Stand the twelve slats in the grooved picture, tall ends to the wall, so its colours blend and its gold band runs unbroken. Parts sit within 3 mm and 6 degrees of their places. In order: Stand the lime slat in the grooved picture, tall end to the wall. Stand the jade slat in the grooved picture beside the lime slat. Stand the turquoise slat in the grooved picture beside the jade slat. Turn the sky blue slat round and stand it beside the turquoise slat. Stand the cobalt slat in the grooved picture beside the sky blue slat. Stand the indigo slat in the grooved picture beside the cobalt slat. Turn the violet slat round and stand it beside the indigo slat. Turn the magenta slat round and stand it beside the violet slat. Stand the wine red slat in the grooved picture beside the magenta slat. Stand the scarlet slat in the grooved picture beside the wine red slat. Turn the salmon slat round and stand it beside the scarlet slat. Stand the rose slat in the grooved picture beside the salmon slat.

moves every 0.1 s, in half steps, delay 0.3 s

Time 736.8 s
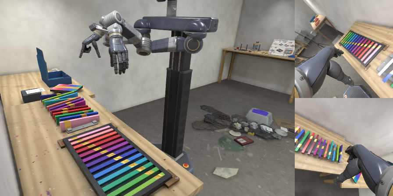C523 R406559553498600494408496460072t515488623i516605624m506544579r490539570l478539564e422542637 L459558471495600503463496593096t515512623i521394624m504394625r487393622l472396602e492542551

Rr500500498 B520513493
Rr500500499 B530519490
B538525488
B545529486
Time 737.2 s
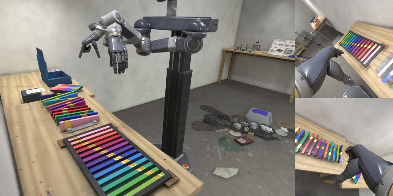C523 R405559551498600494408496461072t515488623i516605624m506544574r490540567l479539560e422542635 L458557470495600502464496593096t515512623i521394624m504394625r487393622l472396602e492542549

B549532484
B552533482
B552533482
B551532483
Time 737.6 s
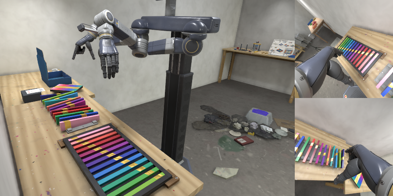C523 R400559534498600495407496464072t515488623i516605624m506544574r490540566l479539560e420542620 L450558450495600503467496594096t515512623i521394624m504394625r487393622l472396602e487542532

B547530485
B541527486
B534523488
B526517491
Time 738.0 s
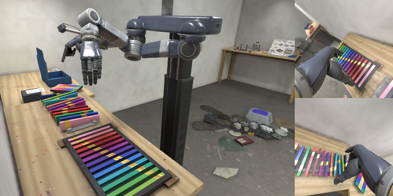C523 R391559513498600495405496470072t515488623i516605624m506544574r490540566l479539560e417542596 L436558426495600503473496596096t515512623i521394624m504394625r487393622l472396602e478542503

B517511495
B507505498
hold
hold
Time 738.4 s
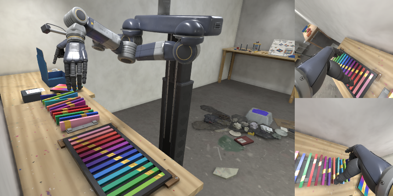C523 R387559503497600495404496473072t515488623i516605624m506544574r490540566l479539560e415542586 L430558415495600504476495597096t515512623i521394624m504394625r487393622l472396602e474542492

hold
hold
hold
hold
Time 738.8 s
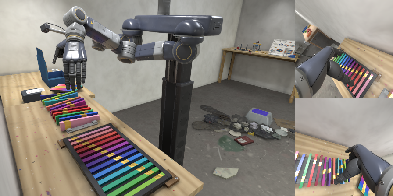C523 R388559504497600494404496473072t515488623i516605624m506544574r490540566l479539560e415542585 L430557416495600503476496597096t515512623i521394624m504394625r487393622l472396602e473542490

hold
hold
hold
R502502501502502501500t500503501i500497501 L508500493
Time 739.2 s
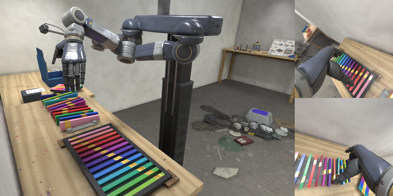C523 R387559503498600495404496473072t515488623i516605624m506544574r490540566l479539560e415542584 L429558415495600503476496597096t515512623i521394624m504394625r487393622l472396602e473542490

R498510504502506501500t500511501i500489501 L513504479
R490522511506514501500t500511501i500489501 L527510455500498500500
R483532520511522501500t500512500i500487500 L548514432500496500500
R476538530513530502500t500511500i500487500 L568518409500494500500e486510461
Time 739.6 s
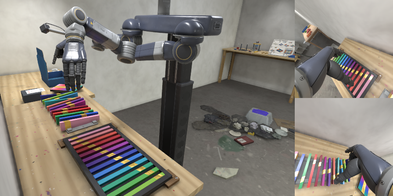C523 R387560504497600495403496475066t515492624i516601625m506544574r490540566l479539560e415543584 L430558413495600503476496597096t515512623i521394624m504394625r487393622l472396602e473542489

R471542535515536501500t500513500i500487500e495478497 L586522396500492500500e485510454
R469542536516538499500t500514500i500487500e491462495 L598526395500492500500e485510450
R468542537516540499500t500512500i500488500e488458489 L604526400500492500500e486510444
R467542539517540497500t500510500i500488500e486452484 L611524410500492500500e488510440
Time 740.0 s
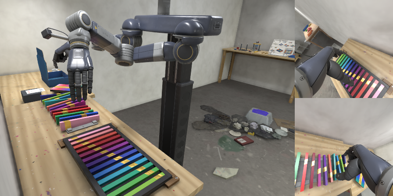C523 R382568509497600504400497493045t515505624i516586625m506544574r490540566l479539560e414543584 L441561397495600503472496596096t515512623i521394624m504394625r487393622l472396602e471544484

R464542540518538496500t500509500i500489500e485452477 L615524419497492501500e491508442
R465542538516538495500t500509500i500493500e481466470 L619526428498492499500e493506443
R465542538514540494500t500510500i499496500e481476466 L624526437500492500500e495506439
R464542540514540494500t500503499i500496499e480492465 L626526445500492500500e498506434
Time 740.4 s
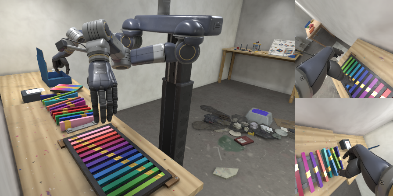C523 R374578518502599517403498523023t515519624i516571625m506544574r490540566l479539560e412533582 L464567376495600503467495594096t515512623i521394624m504394625r487393622l472396602e468546471

R466542541515538492500t501517495i502480494m500500498r500500498l500500498e479496462 L627524452498492499500e501504431
R467544539513538491500t500504499i500496499m501500500r500500499l500500499e479498458 L631524463498492499500e505500428
R465542538512538490500t501516495i502487495m500500498r500501498l500500498e481508459 L632526475500492500500
R469542536510534489500t499494502i498510503m500500501r500500501l500500501 L630526483500492500500
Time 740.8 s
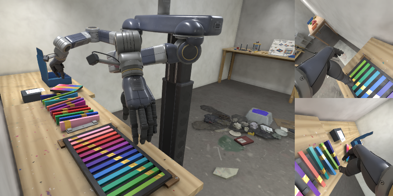C523 R366588527514596526414499551010t515528624i516564625m506544574r490540566l479539560e408528575 L491573362495600503461495592096t515512623i521394624m504394625r487393622l472396602e466547457

R473542531509528491500t500501500i500498500m499500500r500501500l501500500 L631526490498492499500
R483544520505520494500t499491503i498510503m500500501r500500501l500500501 L630526501498492499500
R492542512504512497500m500500501 L630526510500492500500e527502424
R499542506 L627526519500492500500e538500421
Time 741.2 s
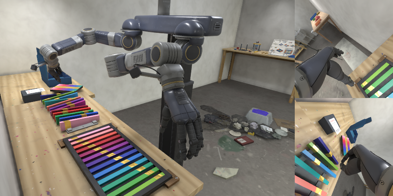C523 R358598536530591528431500572000t515537622i516556623m506544573r490540565l479539559e404530567 L520579357494600503456495589096t515512623i521394624m504394625r487393622l472396602e468547441

R502542501 L623526527500492500500e543508423
R502540501 L620526534501492498500e551512425
R502536501 L616526541500492500500e555512427
R502524501 L609526551500492500500e564514431
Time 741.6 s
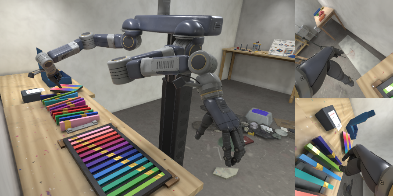C523 R356609538534590528437500578008t515531624i515563625m506544575r490540566l478539559e403538562 L551586360494600502449495586096t515512623i521394624m504394625r487393622l472396602e478548418

R503512499 L605526558498492499500e570516437
R503504499 L601524562498492499500e575516441
L593524565500492500500e580518449
L575522560e572518460
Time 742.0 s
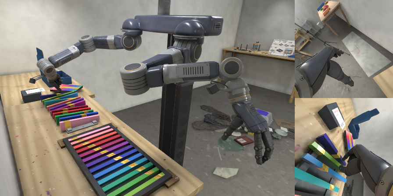C523 R356615538534590528437500578008t515531624i515563625m506544575r490540566l478539559e403541561 L573591369494600502445495583096t515512623i521394624m504394625r487393622l472396602e489550406

L555516550501496498500e557516475
L535510533e534510486
L516504517500498500500
hold
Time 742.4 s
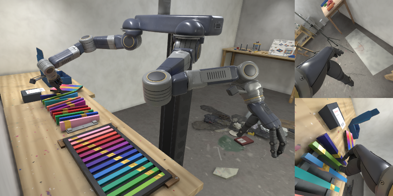C523 R356615538534590528437500578008t515531624i515563625m506544575r490540566l478539559e403542561 L593596384494600501441496580096t515512623i521394624m504394625r487393622l472396602e510554392

hold
L502500501
hold
hold
hold
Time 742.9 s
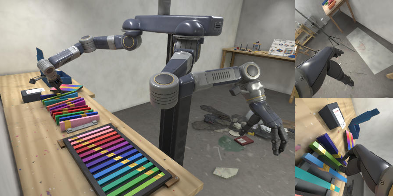C523 R356615538534590528437500578008t515531624i515563625m506544575r490540566l478539559e403542561 L594597386494600501440496580096t515512623i521394624m504394625r487393622l472396602e512555391

L504500502
R504498502
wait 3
R498510499
R496520498
